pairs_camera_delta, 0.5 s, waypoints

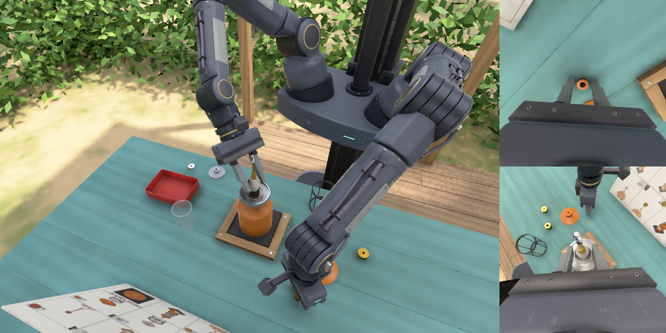R 11 39 693, 40 90 18, -82 43 -37, 35. L 115 297 674, 4 69 72, -36 -66 66, 34. Base. Camera 710, -4 -69 -72

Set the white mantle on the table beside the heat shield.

R: position x=+0 y=+1 z=+0 grip=-9 | L: position x=+0 y=+0 z=+0
